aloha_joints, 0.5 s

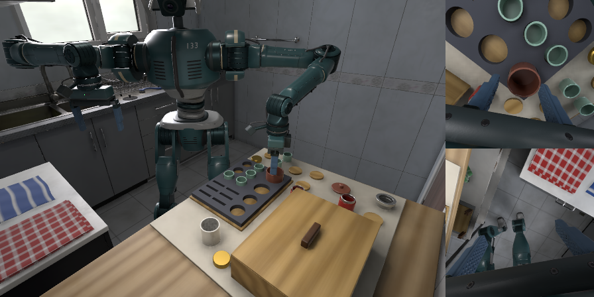R joints 104 55 -95 124 -80 91 -111, 367 -200 246, 0 0 -100, -1 -100 0, 110. L joints 89 79 -110 122 -101 73 -55, 343 342 91, 0 0 -100, -99 17 0, 64. Torso joints 423. Base. Camera 1031 210 534, -87 -5 -48, -4 100 -3
[1.559, 1.378, -1.916, 2.134, -1.771, 1.276, -0.956, 0.58, 1.819, 0.959, -1.657, 2.158, -1.389, 1.592, -1.939, 1.00, 0.423, 0.000, 0.000, 0.000]

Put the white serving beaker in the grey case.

[1.647, 1.019, -1.878, 1.899, -1.606, 1.328, -0.865, 0.58, 1.825, 0.959, -1.653, 2.156, -1.382, 1.598, -1.940, 1.00, 0.420, 0.000, 0.000, 0.000]
